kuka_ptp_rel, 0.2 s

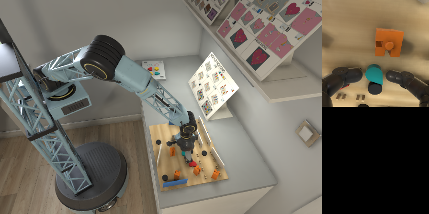R joints 71 56 25 94 -33 35 -97, 493 -585 13, 5 -2 -100, 38 92 0, 42, tips 0 -36 158, 30 119 162, 0 29 160, -30 116 164. Torso joints 599. Camera 50 -967 966, 41 57 -71, 82 -57 1

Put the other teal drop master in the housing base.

PTP_REL {A1 0.00, A2 0.18, A3 -0.06, A4 -0.10, A5 -0.04, A6 -0.06, A7 -0.04}
GRIP(41.0)
SET_index({index_x 0.0, index_y 0.8, index_z -1.4})
